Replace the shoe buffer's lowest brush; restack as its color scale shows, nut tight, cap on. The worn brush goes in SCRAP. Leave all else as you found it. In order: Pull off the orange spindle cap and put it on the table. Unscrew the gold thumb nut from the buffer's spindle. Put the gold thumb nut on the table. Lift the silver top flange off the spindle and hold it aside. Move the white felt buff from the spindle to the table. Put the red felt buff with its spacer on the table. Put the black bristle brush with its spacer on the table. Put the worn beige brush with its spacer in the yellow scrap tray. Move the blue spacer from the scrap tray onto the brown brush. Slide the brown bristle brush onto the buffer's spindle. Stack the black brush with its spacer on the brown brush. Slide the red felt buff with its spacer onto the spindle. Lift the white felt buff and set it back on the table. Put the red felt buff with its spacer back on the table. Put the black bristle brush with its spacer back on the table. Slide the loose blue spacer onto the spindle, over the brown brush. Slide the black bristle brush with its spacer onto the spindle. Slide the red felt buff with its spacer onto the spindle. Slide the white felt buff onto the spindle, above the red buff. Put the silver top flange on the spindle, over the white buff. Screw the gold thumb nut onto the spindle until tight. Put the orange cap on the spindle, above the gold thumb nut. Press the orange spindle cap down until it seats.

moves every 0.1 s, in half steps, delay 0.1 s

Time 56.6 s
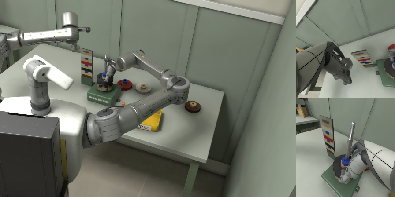C537 R472761631453588499498500600028t515520622i516582624m507547580r489543571e559713546 L431724637500600500514500401026t515480622i517423624m507451568r489453560e353698580

R498498501 Lt501489498
Ri501495500 Lt501489498
Rt500504500i500495500 Lt501489498
Ri500495500 Lt501489498
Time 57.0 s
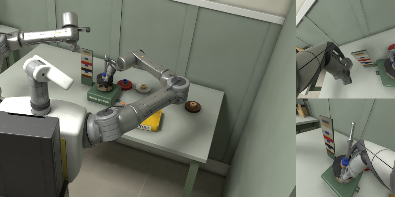C537 R472761631453588499498500600022t515523622i517577624m507547580r489543571e559713546 L431724637500600500514500401026t515480622i517423624m507451568r489453560e353698580

Rt500504500i500495500 Lt501489498i502511497
Rt501504500i501495500 Lt501489498
Rt500502500i500497499 Lt501489498
Rt500507498i501493497m500500497r500500498 Lt500489498
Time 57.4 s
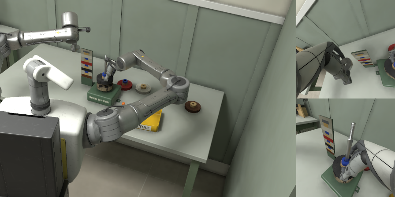C537 R472761631453588499498499600017t516526622i517573624m507547580r489543571e559713546 L431724637500600500514500401026t515480622i517423624m507451568r489453560e353698580

Rt501512497i502488495r500500497 Lt500489498
Rt501514496i502487494m500500496r500500497 Lt500489498
Rt501514497i502487495m500500497r500500497 Lt500489498
Rt501514497i502487495m500500497r500500497 Lt500489498
R497494497t501514497m500500497r500500497 Lt500489498
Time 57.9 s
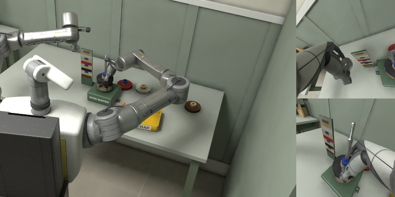C537 R472761631453589499498499600015t516527622i518571623m507547576r489543568e559713546 L431724637500600500514500401026t515480622i517423624m507451568r489453560e353698580

R497478497t501514496m500500497r500500497 Lt500489498
R499454498t501514496m500500497r500501497 Lt500489498
R499426498t501513496m500500497r500501497 Lt501489498
R499404498t501513497m500500497r500501497e493456502 Lt501489498i501511497
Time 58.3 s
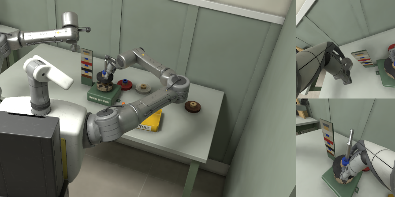C537 R472756631453588500498499600015t516528622i518571623m507547572r489544564e559711546 L431724638500600500514500401026t515480622i517423624m507451568r489453560e353697580

R498392499t501513497m500500497r500501498 Lt501489498
R498388499t501513497m500501498 Lt501489498
R497392497t501514497r500502499 Lt501489498
R499398498t501514496m500501499 Lt501489498
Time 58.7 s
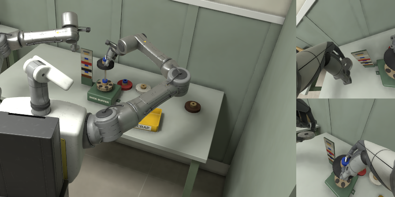C537 R472734631453588500498499600015t516528622i518571623m507548569r489545561e558701545 L431724637500600500514500401026t515480622i517422624m507451568r489453560e353698580

R501418498t501514496 Lt501489498
R505446497t501514496 Lt501489498
R529476500t501513497 Lt501489498
R556498500t501513497 Lt501489498
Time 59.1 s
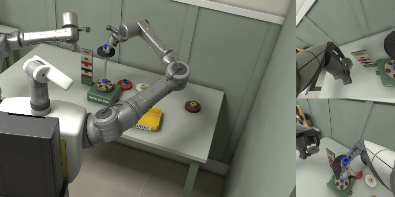C537 R473717631453588499498500600016t516528622i518571623m507549568r489547560e556694546 L431724637500600500514500401026t515480622i517422624m507451568r489453560e353698580

R581516501t501513497 Lt501489498
R594530501500504500500t501514496 Lt501489498
R582552499500510500500t501514496e534524464 Lt501489498
R561576499500516500500t501514496e528524469 Lt501489498
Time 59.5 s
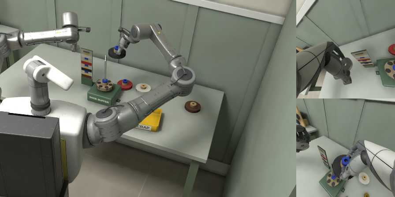C537 R489720632453588500499499600016t516528622i518571623m507549568r489547560e563698539 L431724637500600500514500401026t515480622i517422624m507451568r489453560e353698580

R542592498498520499500t501513497e522526475 Lt501489498
R532598497498520499500t501513497e515528484 Lt501489498
R528598498500522500500t501513497e512526487 Lt501489498
R526600495500522500500t501514496 Lt501489498
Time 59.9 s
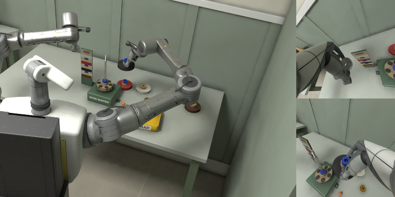C537 R500739632454588506512500599016t516528622i518571623m507549568r489547560e569703532 L431724637500600500514500401026t515480622i517422624m507451568r489453560e353698580

R526600495501522498500t501514496 Lt501489498
R528600498501522498500t501514496 Lt501489498
R526600497501522498500t501513496 Lt501489498
R526600497500522500500t501513496 Lt501489498
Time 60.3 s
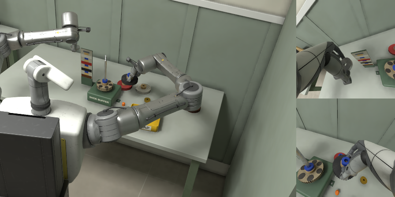C537 R507762632455588513529500596016t516528622i518571623m507549568r489547560e571709529 L431724637500600500514500401026t515480622i517422624m507451568r489453560e353698580

R520596498500516500500t501513497 Lt501489498
R511590497501510498500t501513497 Lt501489498
R503570497t501513497 Lt501489498
R499544498t501513496 Lt501489498
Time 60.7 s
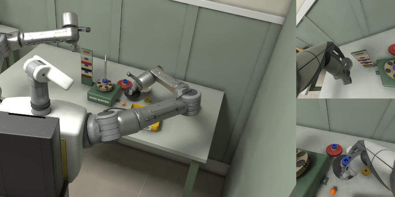C537 R512784632457588518540500592016t516528622i518571623m507549568r489547560e571717530 L431724637500600500514500401026t515480622i517422624m507451568r489453560e353698580

R499520498t501514496 Lt501489498
Rt501513496 Lt501489498
Rt501513497 Lt501489498
Rt501513497 Lt501489498
